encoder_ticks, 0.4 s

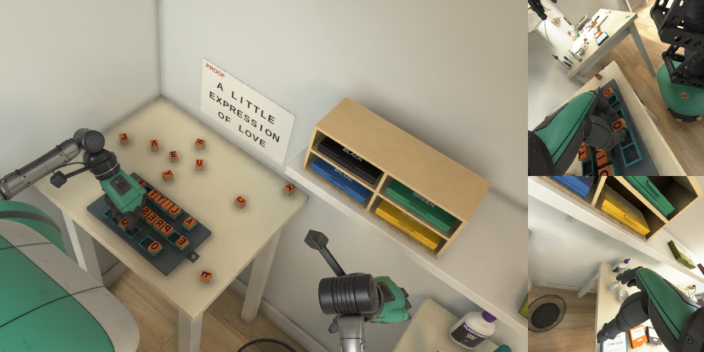R joints 82 30 -64 102 -132 95 -120, 543 -54 273, 0 0 -100, 100 0 0, 96, tips 15 -12 123, 21 106 124, 4 106 125, -13 107 122, -28 104 102. L joints -30 40 40 108 87 -90 -79, 272 435 35, 0 0 -100, -42 91 0, 9, tips 15 -30 124, 15 -62 126, 7 -45 63, -10 -43 56, -22 -42 51. Torso joints 280. Base. Camera 132 -235 1060, 39 50 -77, 87 -47 13
2980,2387,1321,3209,550,3125,686,96,15,-12,123,21,106,124,4,106,125,-13,107,122,-28,104,102,1712,2501,2506,3275,3039,1027,1146,9,15,-30,124,15,-62,126,7,-45,63,-10,-43,56,-22,-42,51,280,0,0,2048

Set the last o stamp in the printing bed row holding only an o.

2980,2388,1321,3210,550,3125,686,96,15,-12,123,21,106,124,4,106,125,-13,107,122,-28,104,102,1708,2504,2524,3290,3048,1013,1160,18,15,-21,124,15,-72,126,7,-44,67,-10,-41,60,-21,-40,53,280,0,0,2048
